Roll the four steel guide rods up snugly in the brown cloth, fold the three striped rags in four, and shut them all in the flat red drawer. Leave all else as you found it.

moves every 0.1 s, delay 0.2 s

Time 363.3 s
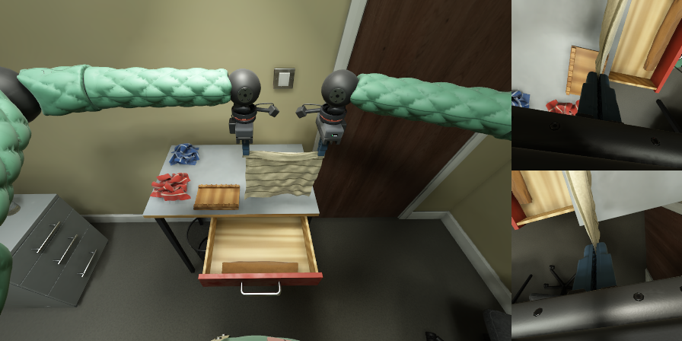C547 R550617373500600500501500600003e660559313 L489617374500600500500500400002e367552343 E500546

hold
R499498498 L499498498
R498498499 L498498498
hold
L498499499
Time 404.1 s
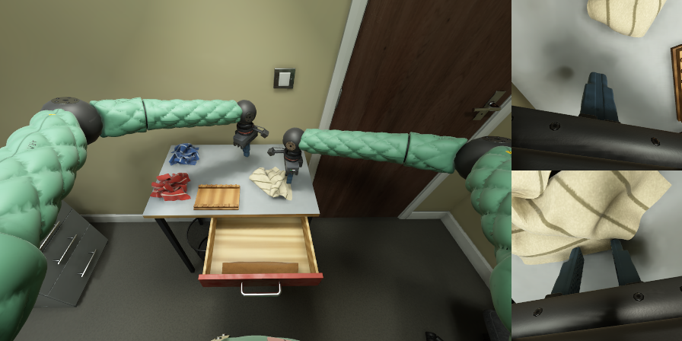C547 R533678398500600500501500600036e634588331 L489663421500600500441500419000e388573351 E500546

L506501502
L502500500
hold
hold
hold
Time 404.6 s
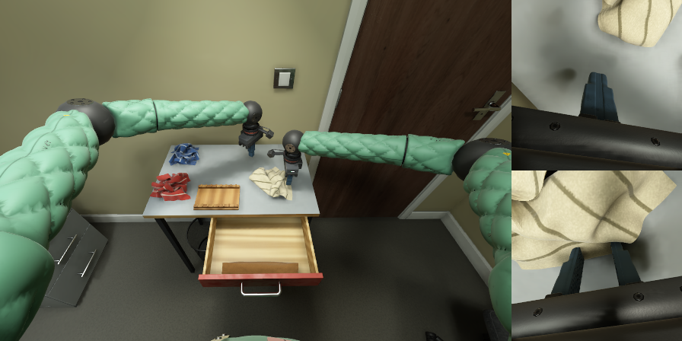C547 R533680398500600500501500600036e634589331 L492665423500600500439500421000e392575352 E500546

hold
L498498499
R498498499 L496499499
hold
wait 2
R499499499
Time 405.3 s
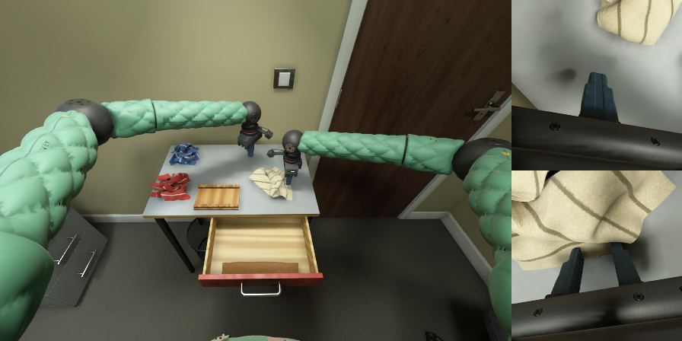C547 R533680398500600500501500600036e634589331 L491665423500600500439500421000e391575352 E500546

R499500499
R499501499
R499502499
R499503499
hold
R499502499
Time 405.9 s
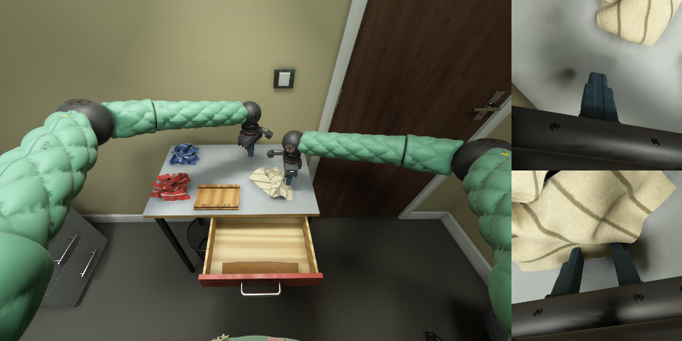C547 R533681399500600500501500600036e634589331 L491665423500600500439500421000e391575352 E500546

hold
hold
hold
R499502498500500500493
hold
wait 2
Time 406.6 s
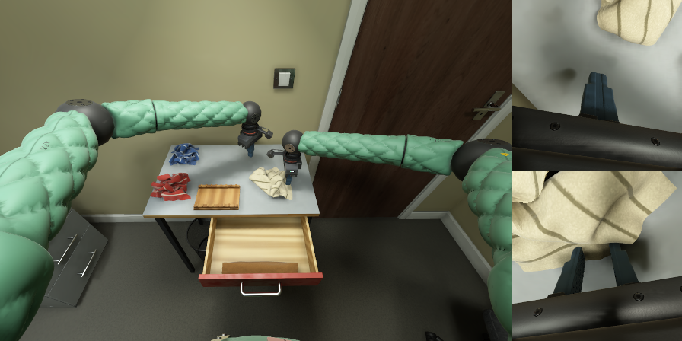C547 R533681399500600500501500600029e634589331 L491665423500600500439500421000e391575352 E500546

R499501499500500499494
hold
R499502498
hold
R500502498500500500495
hold
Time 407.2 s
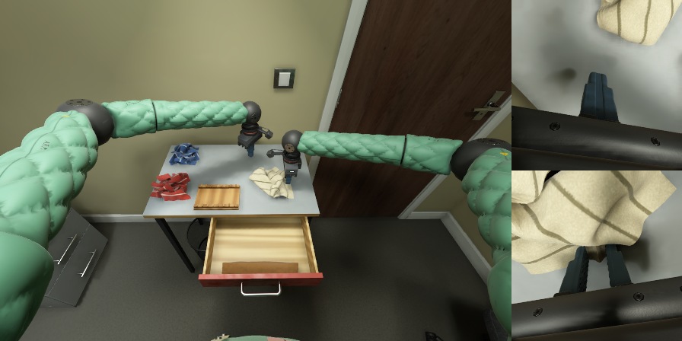C547 R533681399500600500501500600023e634589331 L492665423500600500439500421000e391575352 E500546

hold
hold
R499501499500500500494
hold
R500502498
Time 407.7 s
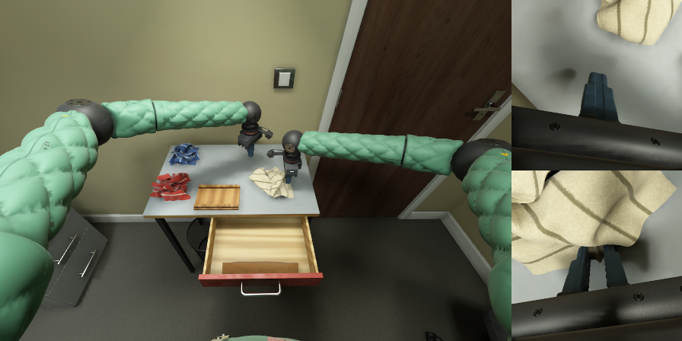C547 R533681399500600500501500600013e634589331 L492665423500600500439500421000e391575352 E500546

hold
R499502498500500499496
hold
R500502499500500500495
hold
R500502498
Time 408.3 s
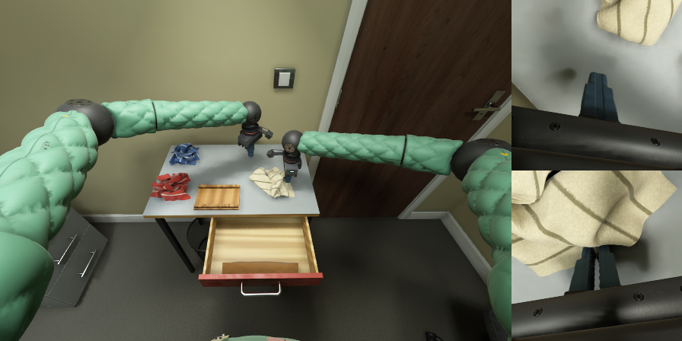C547 R532681399500600500501500600004e634589331 L492665423500600500439500421000e391575352 E500546

hold
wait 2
R503495500500500499500
R506492502
R509491506
R512492508
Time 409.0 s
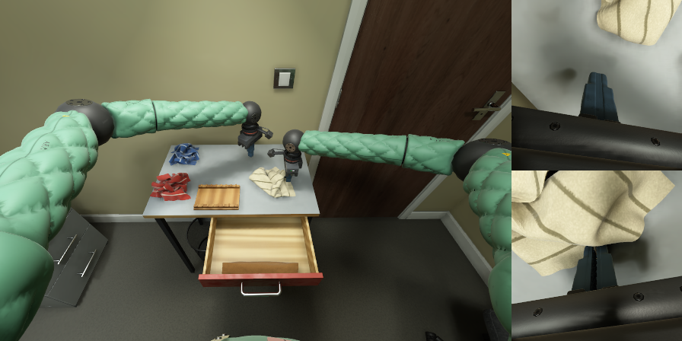C547 R534679399500600500501500600004e635588331 L492665423500600500439500421000e391575352 E500546

R513492509
R513492509501500499500
R512492510
R512492510
R513494510
